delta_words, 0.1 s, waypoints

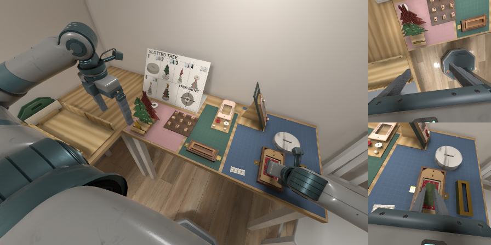R 401 637 283, 22 81 55, 92 0 -39, 26. L -257 407 390, 0 100 0, 86 0 -51, 128. Base. Camera 669, 0 76 65, 100 0 0

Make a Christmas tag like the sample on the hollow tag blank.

R left 6 up 30 near 1 tipaway 0 open 1 L right 0 tipaway 0 B500501500
